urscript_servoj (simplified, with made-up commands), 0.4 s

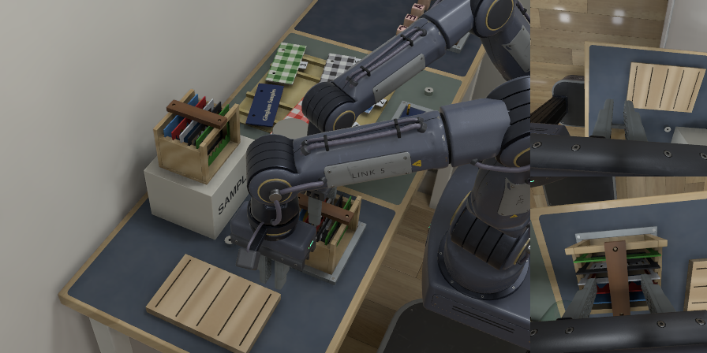R joints -61 58 -5 65 -7 74 60, 347 236 111, -1 0 -100, 0 100 0, 59. L joints 77 0 45 91 -18 78 -120, 326 475 198, 0 0 -100, 100 0 0, 14. Torso joints 522. Base. Camera 54 1018 1027, 33 -62 -71, -89 -46 0
right: servoj([-1.0597, 1.0180, -0.0793, 1.1393, -0.1187, 1.2911, 1.0542])
right: rq_move(117)
left: servoj([1.3397, 0.0081, 0.7830, 1.5915, -0.3127, 1.3627, -2.0867])
left: rq_move(223)
set_torso([0.522])
set_base([0.000, 0.000, 0.0000])

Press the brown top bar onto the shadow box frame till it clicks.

right: servoj([-1.0727, 0.9714, -0.0777, 1.0903, -0.1160, 1.3876, 1.0539])
left: servoj([1.3400, 0.0073, 0.7828, 1.5924, -0.3121, 1.3620, -2.0870])
